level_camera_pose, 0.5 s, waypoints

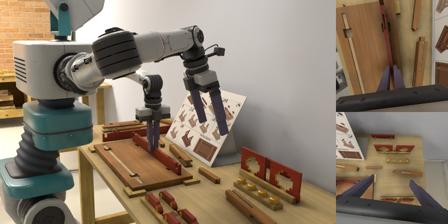R 133 256 958, 29 95 10, 33 0 -94, 128. L -54 438 1267, 1 100 1, 89 -1 46, 12. Base. Camera 494, 0 22 97, 100 -1 0
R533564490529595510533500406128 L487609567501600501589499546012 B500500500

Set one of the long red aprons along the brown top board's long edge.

R533564489 L487610567500600500589500546000
